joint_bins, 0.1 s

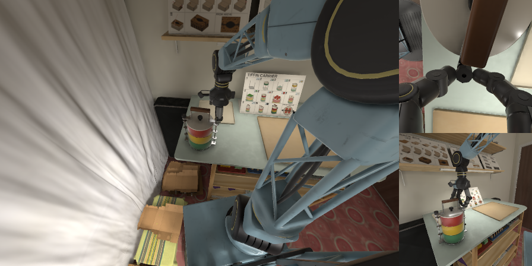R joints 28 0 28 118 0 62 12, 528 0 226, -1 0 -100, 98 -20 -1, 22, tips 0 -25 176, 30 119 162, 0 20 177, -30 122 160. Torso joints 472. Base. Camera 18 189 697, 66 -12 -74, -18 -98 0

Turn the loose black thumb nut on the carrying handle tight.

127 128 127 128 128 128 159 9 128 128 128 128 126 130 128 128 128 128 126 129 128 128 128 128
